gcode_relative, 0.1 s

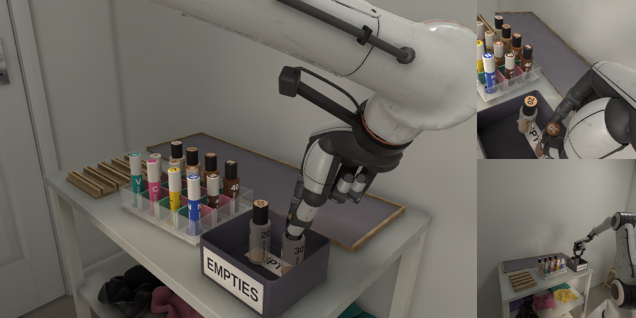R 545 -206 906, -17 28 -94, 86 52 0, 8, tips 22 46 177, 23 86 178, 9 64 89, -14 60 80, -31 59 72. Base. Camera 115 -455 1200, 71 60 -38, 65 -76 1

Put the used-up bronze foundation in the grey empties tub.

G91 G1 X0.2 Y-0.2 Z1.1 A0.0 B0.0 C0.0 S9.2
M100 (thumb) -0.4 -7.4 1.6
M100 (index) -0.6 7.2 1.9
M100 (ring) 0.4 -1.0 0.3
